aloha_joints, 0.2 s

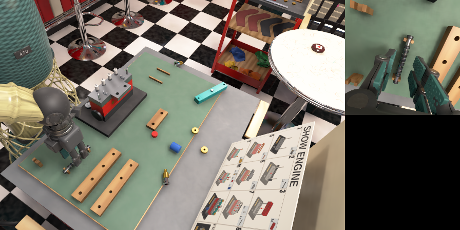R joints 136 34 38 125 112 54 -28, 592 -147 63, 0 0 -100, 100 7 0, 35. Torso joints 559. Base. Camera 970 -283 724, -27 54 -80, 82 56 10
[2.371, 0.598, 0.665, 2.183, 1.963, 0.945, -0.483, 0.31, 0.559, 0.000, 0.000, 0.000]

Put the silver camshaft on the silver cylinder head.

[2.350, 0.592, 0.652, 2.185, 1.933, 0.921, -0.467, 0.31, 0.559, 0.000, 0.000, 0.000]
